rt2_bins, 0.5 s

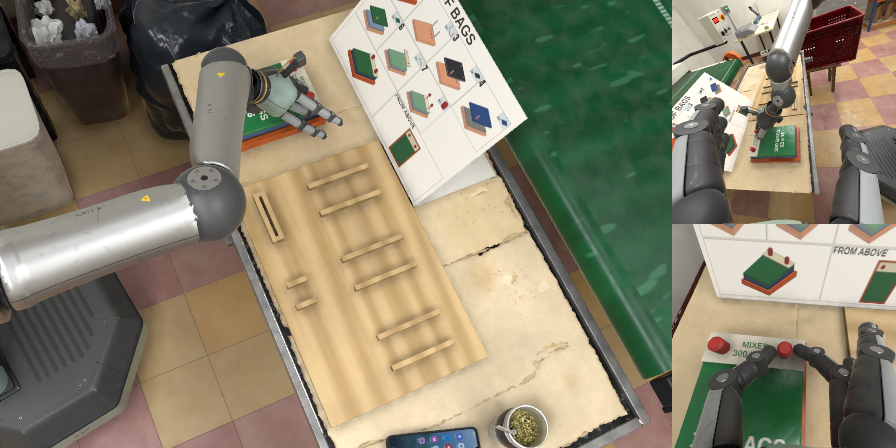R 750 -68 852, 72 -6 -69, -3 -100 6, 18, tips 0 -18 145, 23 87 141, 0 18 147, -23 79 145. L 567 140 1128, 2 -91 -41, -93 14 -35, 126, tips 0 76 145, 23 -74 147, 0 -74 147, -23 -74 147. Base. Camera 281 -617 2013, 29 24 -93, 82 -56 12

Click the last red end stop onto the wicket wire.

0 128 128 128 128 128 128 134 128 113 128 128 139 119 128 142 128 128 143 119 128 128 128 128 128 128 0 128 128 128 128 128 128 128 128 128 128 128 128 128 128 128
